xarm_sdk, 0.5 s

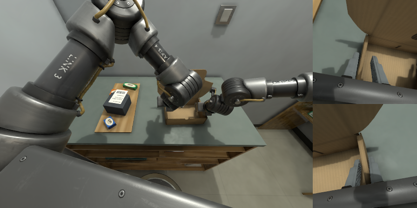R 574 -137 32, 55 15 -82, 26 -96 0, 19. L 501 55 95, 53 16 -83, 28 -96 0, 27. Base. Head 14 49. Camera 125 18 532, 63 16 -76, 25 -97 0
right.set_servo_cartesian([574.0, -136.9, 32.4, -180.0, -35.0, 15.3])
right.set_gripper_position(143)
left.set_servo_cartesian([500.8, 54.7, 95.3, -179.7, -33.4, 16.2])
left.set_gripper_position(211)
base.move(0.0, 0.0, 0.0)
head.move(14.2, 49.2)

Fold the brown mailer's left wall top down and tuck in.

right.set_servo_cartesian([589.2, -112.7, 31.7, -179.8, -35.0, 6.4])
right.set_gripper_position(60)
left.set_servo_cartesian([499.6, 54.8, 97.9, -179.6, -33.1, 16.2])
base.move(-0.1, 0.0, 0.0)
head.move(14.1, 49.2)
